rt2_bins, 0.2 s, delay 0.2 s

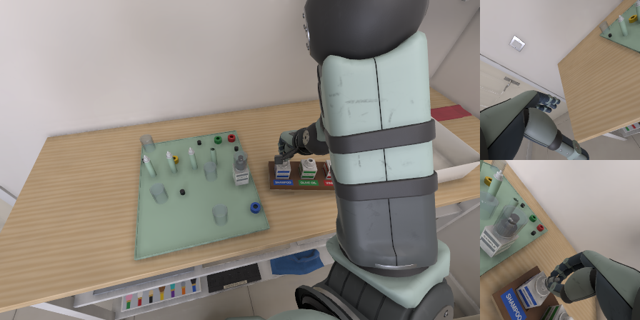R 420 -395 115, 7 -4 -100, 93 -35 8, 5, tips 13 30 104, 20 49 105, 5 47 105, -8 36 47. L 457 326 204, 0 0 -100, -100 0 0, 81, tips 13 10 103, 18 -89 104, 3 -89 105, -11 -90 102. Base. Head -33 48. Camera 119 -43 598, 56 -36 -75, -54 -84 0

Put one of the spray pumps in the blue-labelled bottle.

0 128 128 129 128 128 128 255 128 128 128 128 128 128 128 128 128 128 128 128 128 128 128 128 128 128 0 128 128 128 128 128 128 128 128 128 128 128 128 128 128 128 128 128
